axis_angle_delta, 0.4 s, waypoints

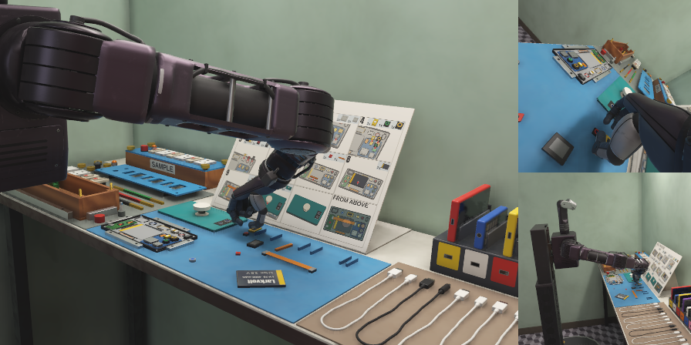R 524 -23 16, 0 0 -100, -13 99 0, 6, tips 15 26 91, 15 53 92, 6 37 62, -8 34 56, -18 33 50. Base. Camera -247 -711 387, 74 63 -24, 65 -76 3

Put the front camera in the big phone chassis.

position: -0.1 0.1 -1.7; rotation: -0.20 -0.20 0.96 0.5; gripper: 0.6; thumb: 0.0 -0.1 0.0; index: 0.0 0.0 0.0; middle: 0.0 0.0 0.0; ring: 0.0 0.0 0.0; little: 0.0 0.0 0.0
base: 0.0 0.0 0.0
